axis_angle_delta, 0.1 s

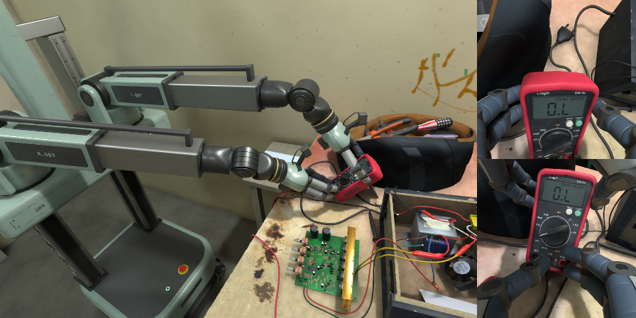R 784 224 799, 65 54 -54, 68 -73 9, 13, tips 0 -15 146, 12 16 146, -12 15 146. L 849 274 833, 57 10 -82, 36 -93 13, 70, tips 0 45 145, 12 -43 146, -12 -41 147. Camera 933 -313 1288, -52 64 -56, 83 53 -17

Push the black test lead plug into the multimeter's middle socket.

right position: -0.3 -0.2 0.3; rotation: -0.52 -0.33 -0.79 0.3; gripper: 1.4; thumb: 0.0 -0.1 0.1; index: 0.0 0.0 0.0; middle: 0.0 0.0 0.0
left position: -0.1 0.0 0.0; rotation: -0.63 -0.12 -0.76 0.5; gripper: 5.5; thumb: 0.0 -2.8 -0.6; index: 0.0 2.3 -0.4; middle: 0.0 2.3 -0.4
